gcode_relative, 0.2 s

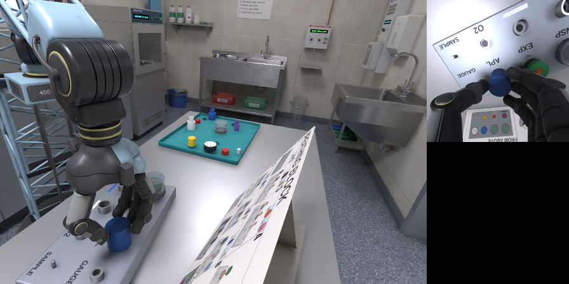R 846 -191 97, 0 0 -100, -4 100 0, 40, tips 0 -28 174, 30 24 176, 0 34 178, -30 23 176. Base. Camera 1181 -348 439, -55 72 -43, 77 63 6

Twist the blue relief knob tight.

G91 G1 X-0.9 Y0.4 Z-0.3 A0.1 B0.0 C-18.3 S24.5
M100 (thumb) 0.0 1.3 -0.2
M100 (index) 0.0 -1.8 -0.2
M100 (middle) 0.0 -1.9 -0.9
M100 (ring) 0.0 -1.3 -0.1
